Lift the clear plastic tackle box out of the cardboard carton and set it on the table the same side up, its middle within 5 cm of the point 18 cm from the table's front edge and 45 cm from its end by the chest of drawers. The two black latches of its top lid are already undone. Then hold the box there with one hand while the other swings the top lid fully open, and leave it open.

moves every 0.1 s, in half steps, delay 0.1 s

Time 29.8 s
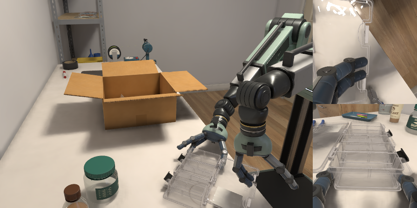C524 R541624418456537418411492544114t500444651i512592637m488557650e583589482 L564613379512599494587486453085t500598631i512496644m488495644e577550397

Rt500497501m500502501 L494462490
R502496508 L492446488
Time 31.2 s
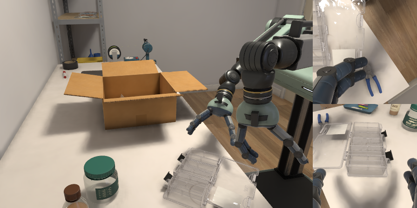C524 R546607428462558428410493542126t500426646i512575646m488573647e588563488 L560589373512599494587486453085t500598631i512496644m488495644e573530391

Ri500499500 Lt500499501
hold
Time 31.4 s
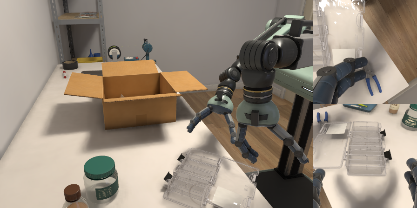C524 R546606429462559429410493542126t500425646i512574646m488574647e588563488 L560589373512599494587486453085t500598631i512496644m488495644e573530391

hold
hold
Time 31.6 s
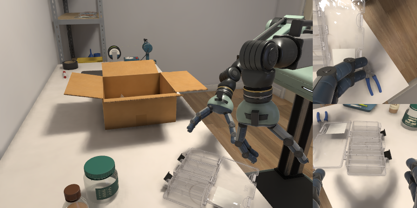C524 R546606429462559429410492542126t500425646i512574647m488574647e588563488 L560589373512599494587486453085t500597632i512496644m488495644e573530391

hold
hold
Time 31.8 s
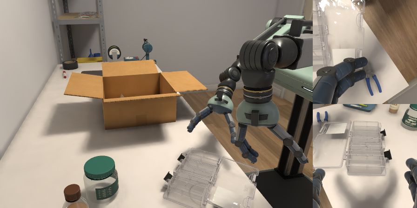C524 R546606429462559429410492542126t500425646i512574647m488574647e588563488 L560589373512599494587486453085t500597632i512496644m488495644e573530391

L500498502
Lt500501499
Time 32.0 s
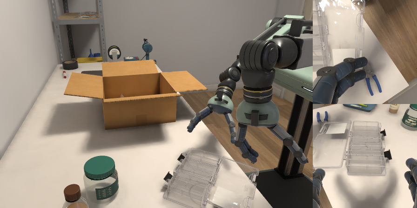C524 R546606429462559429410492542126t500425646i512574647m488574647e588563488 L560589373512599494587486453084t500597632i512496644m488495644e573530391

hold
hold
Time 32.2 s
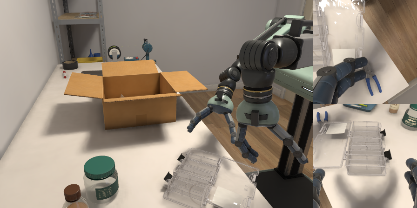C524 R546606429462559429410492542126t500425646i512574647m488574647e588563488 L560589373512599494587486453085t500597632i512496644m488495644e573530391

hold
hold
hold
hold
Lt500499500
hold
Lt500499501
Lt500499501
Lt500498501
Lt500500501
Lt500500501
hold
Lt500502498
Lt500502498
hold
hold
hold
hold
hold
Lt500499501
done
